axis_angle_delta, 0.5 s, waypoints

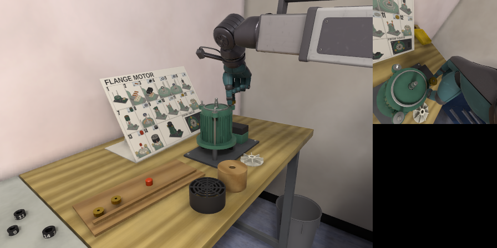R 643 -187 1007, 0 3 -100, 25 -97 -3, 15, tips 15 25 122, 15 73 123, 7 36 87, -8 32 78, -18 32 70. Base. Camera 296 501 1194, 58 -74 -33, -80 -60 -4

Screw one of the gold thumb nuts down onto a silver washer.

position: -0.7 0.1 0.0; rotation: 0.35 0.52 -0.78 0.1; gripper: 0.0; thumb: 0.0 0.0 0.0; index: 0.1 -1.1 -0.1; middle: 0.0 0.0 0.0; ring: 0.0 0.0 0.0; little: 0.0 0.0 0.0
base: 0.0 0.0 0.0
